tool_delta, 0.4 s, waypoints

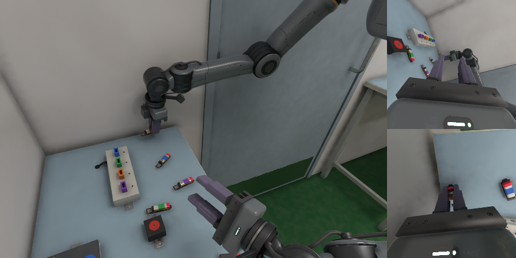R -136 503 650, -14 98 14, 52 20 -83, 14. L 21 375 281, -71 0 71, 35 -87 35, 36. Base. Camera 547, 1 61 79, 100 -2 0

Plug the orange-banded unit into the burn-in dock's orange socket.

R484579420490482494495 L500500499 B500500500
